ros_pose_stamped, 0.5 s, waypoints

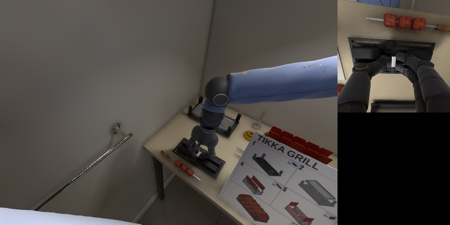R 530 111 32, 0 5 -100, 13 99 5, 6, tips 0 -15 176, 15 14 177, -15 14 177. Base. Camera 129 38 661, 63 36 -69, 50 -87 0
pose: {position: {x: 0.5298, y: 0.1112, z: 0.0321}, orientation: {x: -0.066, y: -0.998, z: -0.024, w: 0.002}}
gripper: {position: 0.0060}
thumb: {thumb_x: 0.0000, thumb_y: -0.0148, thumb_z: 0.1756}
index: {index_x: 0.0152, index_y: 0.0138, index_z: 0.1772}
middle: {middle_x: -0.0152, middle_y: 0.0136, middle_z: 0.1770}
base: {forward: 0.0000, left: 0.0000, turn_left: 0.000}

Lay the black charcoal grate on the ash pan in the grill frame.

pose: {position: {x: 0.6093, y: 0.1178, z: 0.0988}, orientation: {x: -0.088, y: -0.996, z: -0.023, w: 0.005}}
gripper: {position: 0.0000}
thumb: {thumb_x: 0.0000, thumb_y: 0.0055, thumb_z: 0.1660}
index: {index_x: 0.0152, index_y: -0.0026, index_z: 0.1704}
middle: {middle_x: -0.0152, middle_y: -0.0020, middle_z: 0.1704}
base: {forward: -0.0001, left: 0.0002, turn_left: 0.000}
